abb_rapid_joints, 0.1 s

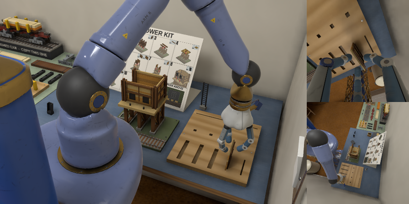R joints 19 45 -31 112 41 34 72, 368 -297 78, 0 0 -100, -87 -50 0, 34, tips 0 -25 147, 21 13 147, -22 12 147. Torso joints 572. Base. Camera -407 -372 733, 76 33 -56, 41 -91 1
MoveAbsJ [19.0,45.3,-31.2,112.0,41.1,34.4,72.4], vmax, fine, tool0;
g_MoveTo 34.0;
Set_thumb [0.0,-25.2,146.7];
Set_index [21.4,12.5,146.6];
Set_middle [-21.8,12.3,146.6];
Set_torso [572.2];
Set_base [0.0,0.0,0.0];

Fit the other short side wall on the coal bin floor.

MoveAbsJ [19.5,45.9,-30.5,112.0,41.7,33.6,71.8], vmax, fine, tool0;
g_MoveTo 34.2;
Set_thumb [0.0,-25.3,146.7];
Set_index [22.1,12.4,146.6];
Set_middle [-21.9,12.2,146.5];
